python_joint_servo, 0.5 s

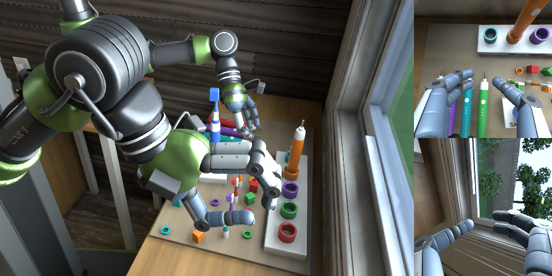R joints 10 -11 141 -1 -105 -3, 501 -299 341, 89 -15 -42, 43 -3 90, 29, tips 0 -24 129, 12 23 131, -12 23 131. L joints 7 -2 100 40 -89 61, 535 194 113, 46 -1 -89, -23 -97 -11, 32, tips 0 25 145, 12 -24 146, -12 -24 147. Torso joints 763. Base. Camera 446 -545 623, -4 80 -60, 100 5 1
right.servo_j([0.181, -0.187, 2.454, -0.023, -1.831, -0.049])
right.gripper.move(0.029)
right.move_thumb(0.000, -0.024, 0.129)
right.move_index(0.012, 0.023, 0.131)
right.move_middle(-0.012, 0.023, 0.131)
left.servo_j([0.119, -0.030, 1.741, 0.706, -1.552, 1.067])
left.gripper.move(0.032)
left.move_thumb(0.000, 0.025, 0.145)
left.move_index(0.012, -0.024, 0.146)
left.move_middle(-0.012, -0.024, 0.147)
torso.move(0.763)
base.move(0.000, 0.000, 0.000)

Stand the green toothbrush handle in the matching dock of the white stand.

right.gripper.move(0.030)
right.move_thumb(0.000, -0.024, 0.130)
left.servo_j([0.021, 0.078, 1.578, 0.530, -1.729, 1.363])
left.gripper.move(0.031)
left.move_thumb(0.000, 0.024, 0.145)
left.move_index(0.012, -0.023, 0.146)
